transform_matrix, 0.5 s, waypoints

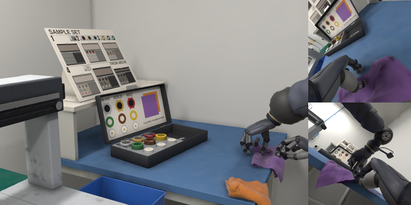R 477 -133 18, 84 26 -47, 45 13 88, 0, tips 12 40 125, 24 48 125, 4 51 127, -10 43 56, -22 42 51. L 559 -105 16, 0 1 -100, -92 -40 0, 26, tips 15 -25 124, 23 -67 126, 6 -66 126, -10 -40 66, -22 -39 60. Base. Camera 27 961 432, 69 -70 -20, -71 -70 0
right matrix: -0.294 0.450 0.843 0.477 0.956 0.134 0.261 -0.133 0.004 0.883 -0.470 0.018; gripper: 0.000; thumb: 0.012 0.040 0.125; index: 0.024 0.048 0.125; middle: 0.004 0.051 0.127; ring: -0.010 0.043 0.056; little: -0.022 0.042 0.051
left matrix: 0.402 -0.916 0.002 0.559 -0.916 -0.402 0.005 -0.105 -0.004 -0.004 -1.000 0.016; gripper: 0.026; thumb: 0.015 -0.025 0.124; index: 0.023 -0.067 0.126; middle: 0.006 -0.066 0.126; ring: -0.010 -0.040 0.066; little: -0.022 -0.039 0.060
base: 0.000 0.000 0.000

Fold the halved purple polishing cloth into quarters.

right matrix: -0.294 0.450 0.843 0.478 0.956 0.134 0.261 -0.133 0.004 0.883 -0.470 0.018; thumb: 0.017 0.061 0.117; index: 0.021 0.039 0.121; middle: 0.005 0.040 0.121; little: -0.021 0.041 0.051
left matrix: 0.391 -0.921 0.002 0.553 -0.921 -0.391 0.002 -0.107 -0.001 -0.002 -1.000 0.028; gripper: 0.044; thumb: 0.015 -0.017 0.125; index: 0.023 -0.076 0.126; middle: 0.006 -0.075 0.126; ring: -0.010 -0.040 0.067; little: -0.021 -0.039 0.060
